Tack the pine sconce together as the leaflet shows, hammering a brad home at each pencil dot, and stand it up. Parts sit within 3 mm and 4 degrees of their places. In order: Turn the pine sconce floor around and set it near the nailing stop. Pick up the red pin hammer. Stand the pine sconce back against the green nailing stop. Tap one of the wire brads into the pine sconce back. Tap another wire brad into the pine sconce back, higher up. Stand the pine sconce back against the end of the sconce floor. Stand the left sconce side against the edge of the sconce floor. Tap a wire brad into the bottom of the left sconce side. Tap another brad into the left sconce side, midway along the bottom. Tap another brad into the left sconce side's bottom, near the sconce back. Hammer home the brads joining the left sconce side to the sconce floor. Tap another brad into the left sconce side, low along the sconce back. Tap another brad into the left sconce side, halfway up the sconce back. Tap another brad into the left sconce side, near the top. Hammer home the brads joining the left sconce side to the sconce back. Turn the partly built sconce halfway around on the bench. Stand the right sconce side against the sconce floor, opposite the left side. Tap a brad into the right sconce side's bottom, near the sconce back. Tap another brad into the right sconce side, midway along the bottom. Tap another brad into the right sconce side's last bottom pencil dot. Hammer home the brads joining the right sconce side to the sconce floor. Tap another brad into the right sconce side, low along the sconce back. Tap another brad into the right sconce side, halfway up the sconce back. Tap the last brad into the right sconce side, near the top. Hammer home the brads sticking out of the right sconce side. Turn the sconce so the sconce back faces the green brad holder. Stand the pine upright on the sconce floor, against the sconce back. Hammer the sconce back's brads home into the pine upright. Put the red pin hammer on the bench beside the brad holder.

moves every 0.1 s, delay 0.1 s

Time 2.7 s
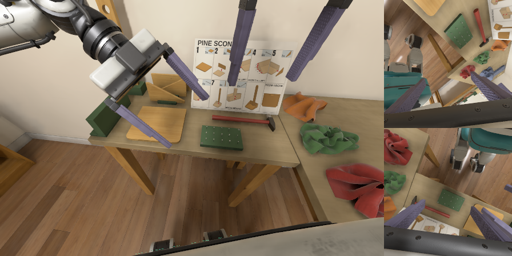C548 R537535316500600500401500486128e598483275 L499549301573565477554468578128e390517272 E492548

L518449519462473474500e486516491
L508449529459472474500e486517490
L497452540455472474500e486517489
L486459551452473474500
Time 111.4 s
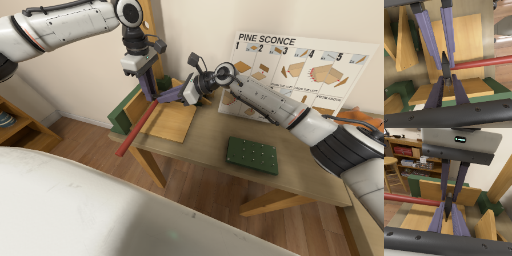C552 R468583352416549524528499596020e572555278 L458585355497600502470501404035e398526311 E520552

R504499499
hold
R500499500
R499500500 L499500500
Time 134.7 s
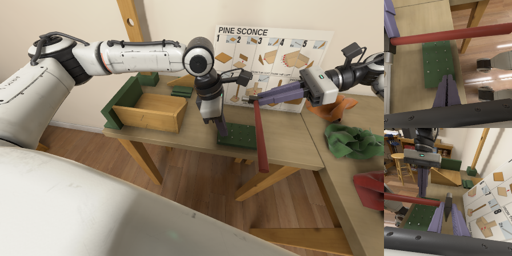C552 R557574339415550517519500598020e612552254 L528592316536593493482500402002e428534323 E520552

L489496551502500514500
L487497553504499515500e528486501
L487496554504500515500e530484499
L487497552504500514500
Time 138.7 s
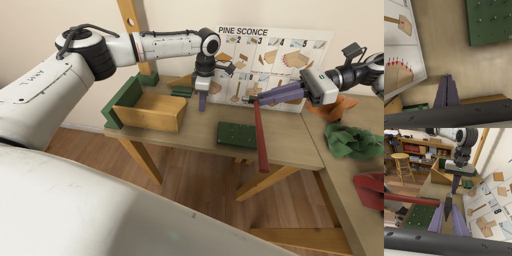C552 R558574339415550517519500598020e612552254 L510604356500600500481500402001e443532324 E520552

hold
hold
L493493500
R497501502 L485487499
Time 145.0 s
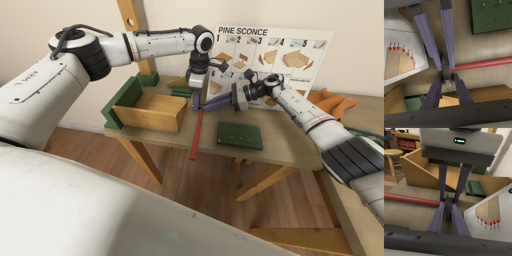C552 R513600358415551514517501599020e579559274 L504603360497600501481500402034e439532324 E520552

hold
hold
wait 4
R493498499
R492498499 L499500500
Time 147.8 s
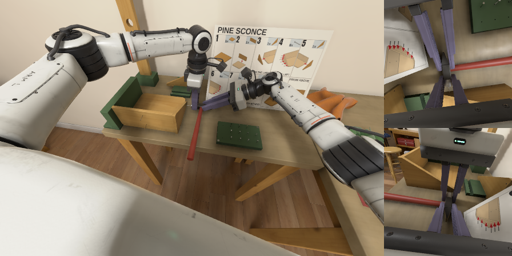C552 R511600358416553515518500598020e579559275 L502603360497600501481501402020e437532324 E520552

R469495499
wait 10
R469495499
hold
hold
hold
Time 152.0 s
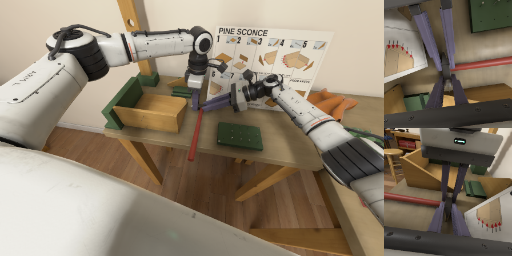C552 R512600358415550514517500599020e579560274 L503603359497600501481501402022e438532324 E520552

R506500498 L501499500500500500500
R504500499 L502500500
L501500500
R500500500
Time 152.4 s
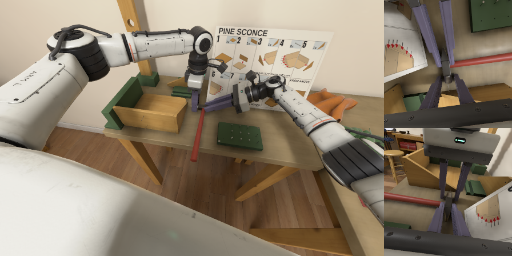C552 R514601357414550514516501599020e580560274 L503603360497600501481500402035e438532324 E520552

R499500500 L499500500
hold
hold
hold
R506488500 L502485500
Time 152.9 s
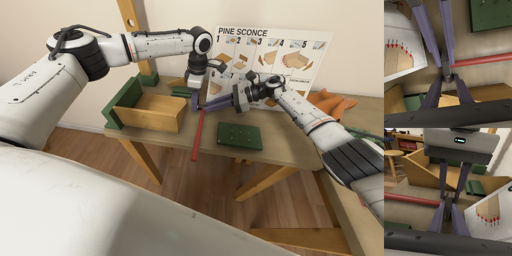C552 R514601357414550514516501599020e580560274 L502603360497600501481500402035e438532324 E520552

R514475499 L504470499500500499500
R524468494 L505464498500500498500
R530470488 L504466498e502482498
R526470478 L506466497499500498500
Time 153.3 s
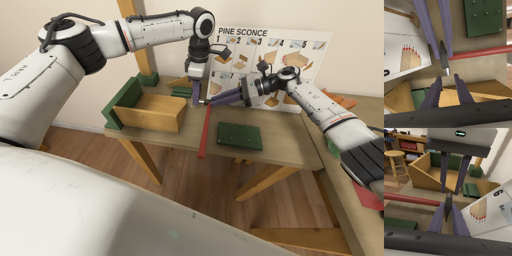C552 R522591356415550514516500599020e586557272 L504591359499600501481501402035e438528324 E520552

R520469470 L510468493499500497496
R528475471 L518476483499500493500
R543482478 L527486471498500489491
R553487484 L534493463497500486500e489503500
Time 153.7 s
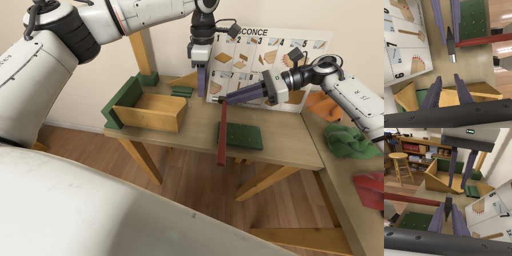C552 R535579344415550515517500599020e602555262 L511578354507600500481501402035e439521323 E520552

R557491488 L538495457496500484485e489504500
R559492489 L538497458496500484500
R554493490 L536501462497500486500
R533495494 L530512472498500490500
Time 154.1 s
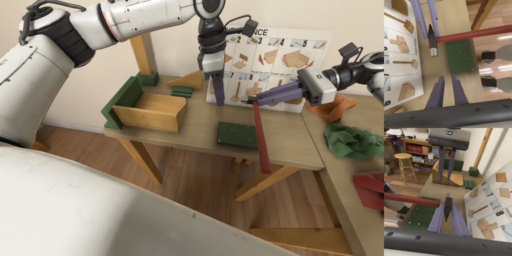C552 R560574339414550514516500599020e610552256 L527576336529596495481501402020e435523323 E520552

R511498499499501500500 L523524483498500494500
R501501501 L518532491
L515533495
L509521499500500499500
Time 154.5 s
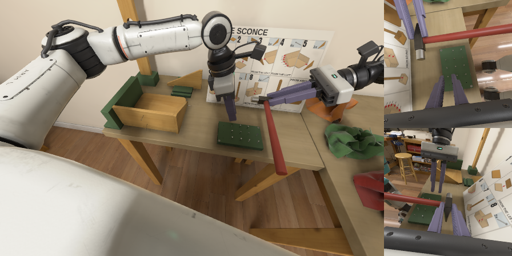C552 R565574338415550514517500599020e612550254 L537587328536593493481500402020e437530324 E520552

L503507500
hold
hold
L499507500
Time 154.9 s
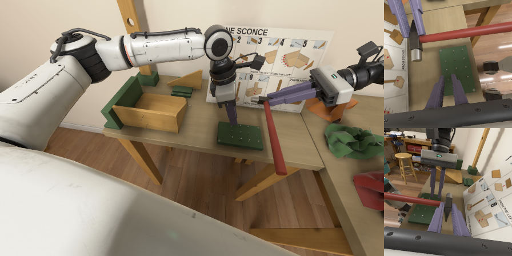C552 R565574338415550514517500599020e612550254 L538591328537593493481500402020e439534324 E520552

L499514500e498503500
L500513500
L500508500
L500505500
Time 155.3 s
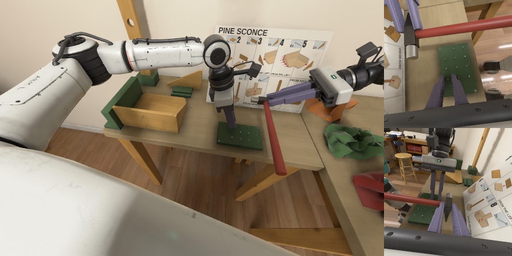C552 R565574338415550514517500599020e612550254 L538596328537593493481500402020e438535324 E520552

hold
hold
L500500500500500500480
hold
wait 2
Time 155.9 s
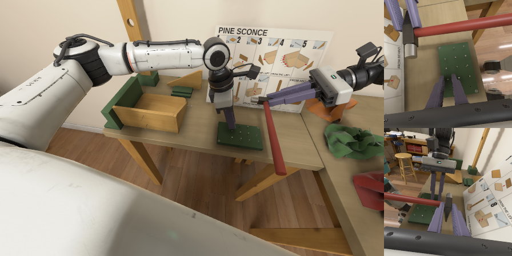C552 R565574338415550514517500599020e612550254 L538597329537593493481500402020e438536324 E520552

hold
hold
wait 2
L499489500
L497480501500500501500
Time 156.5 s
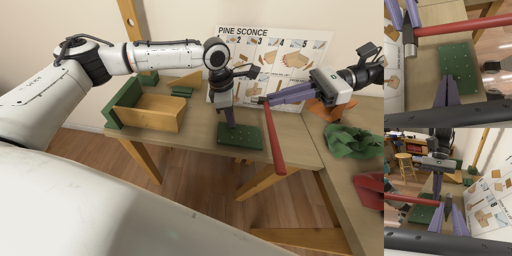C552 R565574338415550514517500599020e612550254 L538597329537593493481500402002e438536324 E520552

L487483508501500507500
L476491515502500513500
L469495520503500515500
L467496521503500516500
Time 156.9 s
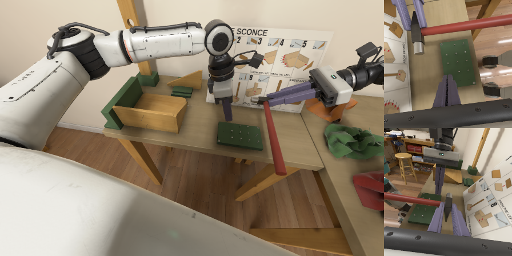C552 R565574338415550514517500599020e612550254 L532590332528596495481500402002e439531324 E520552

L467497520503500516500e509485499
L469500518503500515500e507488499
L473507513503500510500e497495499
Re501498499 L476515509502500505500
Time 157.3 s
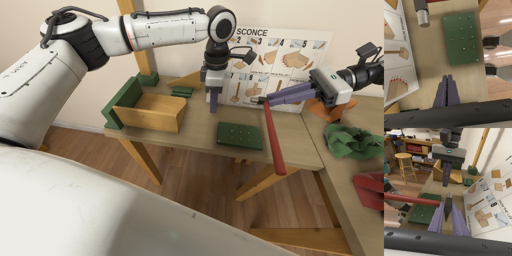C552 R565574338415550514517500599020e612550254 L518590341505600499481500402002e442525323 E520552

L480519506
L486520503
L495518501
L503514499
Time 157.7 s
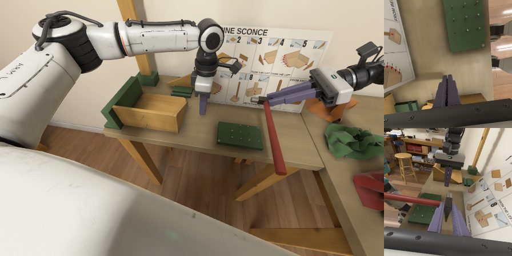C552 R565574338415550514517500599020e612549254 L509597344500600500481501402002e436527323 E520552

L506513498500500501500
L504516499
L502511500
hold
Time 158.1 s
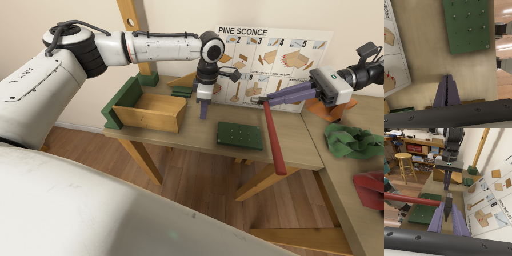C552 R565574338415550514517500599020e612549254 L511603343499600500481500402002e439530324 E520552

hold
hold
L500500500500500500510
L500500500500500500506
L500500500500500500508
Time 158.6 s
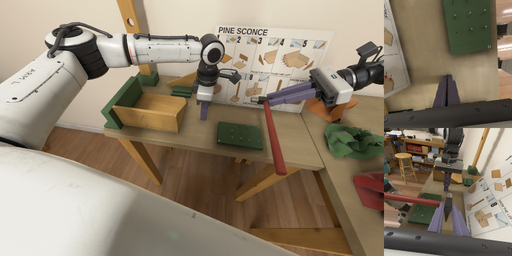C552 R565574338415550514517500599020e612549254 L511603343500600500481500402002e439531324 E520552

hold
L499500500
L493500501
L487500502
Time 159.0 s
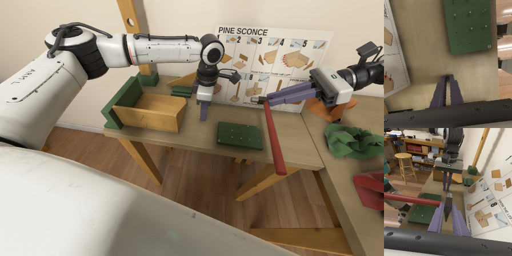C552 R565574338415550514517500599020e612549254 L511603343500600500481500402010e438531324 E520552

L490501502
L497502501
hold
L500501500500500500490
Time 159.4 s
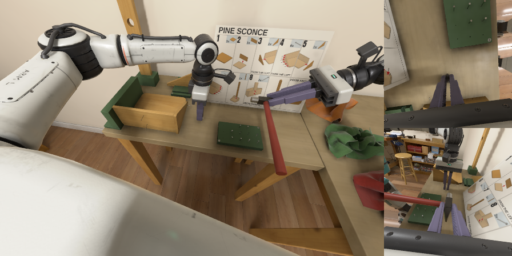C552 R565574338415550514517500599020e612549254 L507604344500600500481500402010e435531324 E520552

hold
hold
hold
hold
hold
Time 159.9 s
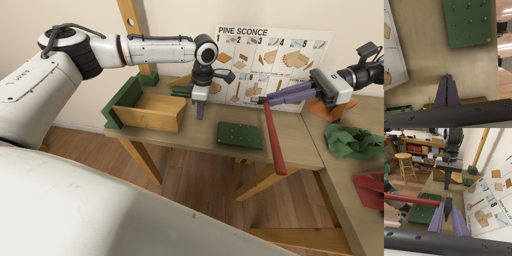C552 R565574338415550514517500599020e612549254 L507604344500600500481500402001e435531324 E520552

hold
hold
L494494503
R496501500 L486488508
R476507500 L478491516500500502500
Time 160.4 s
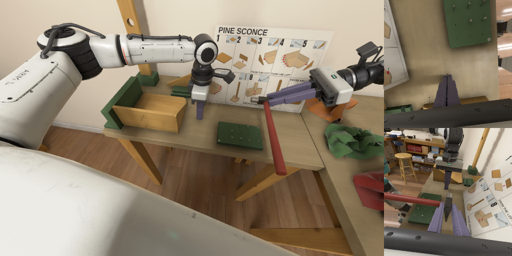C552 R565574338415550514517500599020e612549254 L506603344500600500481500402001e434531323 E520552

R455515500 L474499521500500503500
R447519500 L482502516
R447519501 L494501505501500501500
R450520501
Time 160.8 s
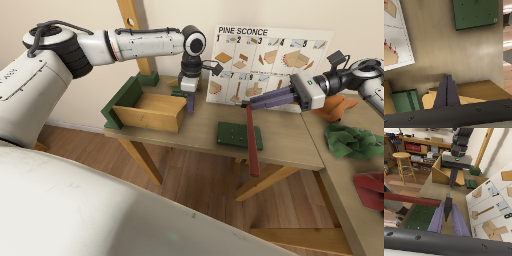C552 R549580338415550515517500599020e611555254 L497601351497600500481500402001e429530323 E520552

R455522502
R461524504
R467524505
R481515503
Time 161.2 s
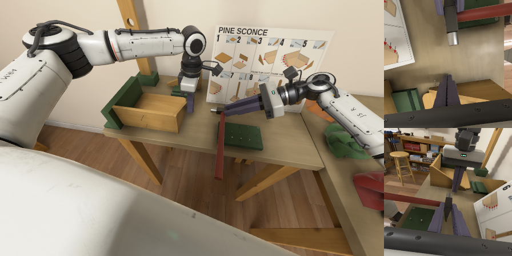C552 R529590339415550514517500599020e605561257 L497601352497600501481500402001e430530323 E520552

hold
R501500500
hold
R498499500 L499500499
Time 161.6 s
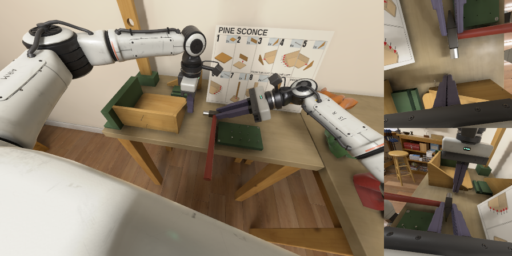C552 R524594340415550514517500599020e603563259 L497601352497600501481501402001e429530323 E520552

R490499502 L496502491e494497499
R482500504 L493504484e489496498
R479500505 L492503487e489499498
R481501504 L493502494
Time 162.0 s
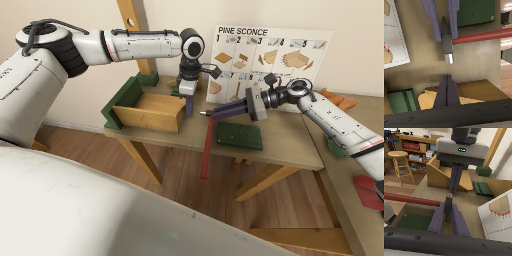C552 R520594341415550514517500599020e600563260 L496602348497600501481501402001e427529322 E520552

R488506502 L494501498
R495511501 L495500500
R497513500 L497500501
R498512500
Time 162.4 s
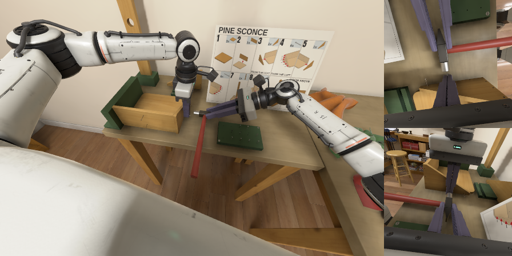C552 R514597343415550514517500599020e597565262 L493602346497600501481501402001e424529322 E520552

R499507500
hold
hold
R495500500
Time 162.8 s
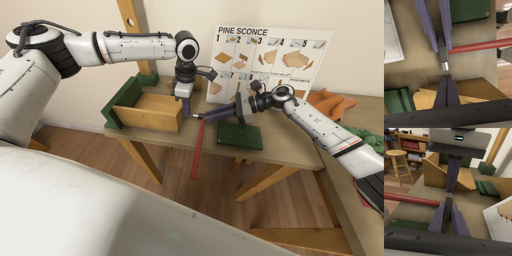C552 R513600343415550514517500599020e596566262 L493602346497600501481500402001e424529322 E520552

R491499501
R488499501
R487498501
R487497501
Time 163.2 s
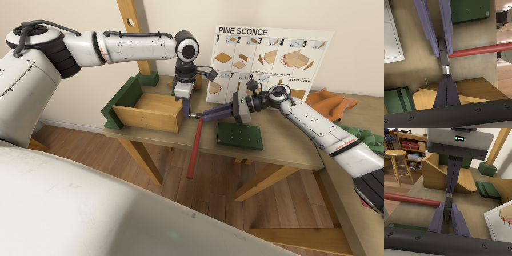C552 R510600343415550514517500599020e595566263 L493602346497600501481500402001e423529322 E520552

R483497501
R482497501
L498500500
R488498500
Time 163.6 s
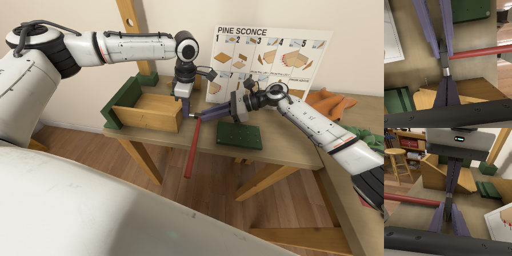C552 R509600344416552514517500599020e594565264 L492602347497600501482500402001e423529322 E520552

R492499499
R492499499
R493499499 L498500500
hold
